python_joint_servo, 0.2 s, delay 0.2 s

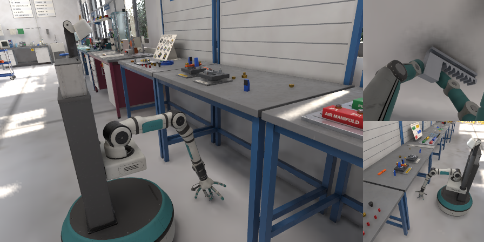R joints -10 85 78 -79 15 55, 629 39 44, 27 -20 -94, 83 54 12, 86, tips 0 -13 149, 110 -36 131, 13 19 151, -69 95 129, -112 -37 129. Torso joints 201. Base. Camera -99 -1179 1150, 38 86 -35, 90 -42 -6
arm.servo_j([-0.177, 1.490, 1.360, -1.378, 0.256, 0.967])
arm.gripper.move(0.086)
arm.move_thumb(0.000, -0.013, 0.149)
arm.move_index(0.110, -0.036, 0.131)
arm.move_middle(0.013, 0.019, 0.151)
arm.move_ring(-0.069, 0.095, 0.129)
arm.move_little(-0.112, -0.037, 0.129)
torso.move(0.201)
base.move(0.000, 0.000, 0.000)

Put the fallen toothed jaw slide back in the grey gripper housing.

arm.servo_j([-0.181, 1.491, 1.365, -1.391, 0.256, 0.985])
arm.gripper.move(0.071)
arm.move_thumb(0.000, -0.009, 0.148)
arm.move_index(0.112, -0.036, 0.129)
arm.move_middle(0.011, 0.014, 0.149)
